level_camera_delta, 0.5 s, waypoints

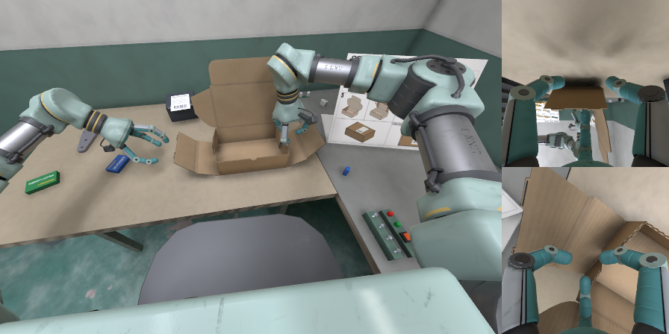R 137 411 458, 21 98 4, -96 22 -15, 44, tips 0 -30 133, 26 16 133, -26 14 133. L -308 416 405, 70 70 11, -48 36 80, 70, tips 0 43 146, 38 -22 146, -37 -22 146. Base. Head -6 52. Camera 482, 0 79 61, 100 0 0

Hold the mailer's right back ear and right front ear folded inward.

R500504499500500499502t500500500i503501502m499501501 L523527504500500500501t500500500i500500500m500500500
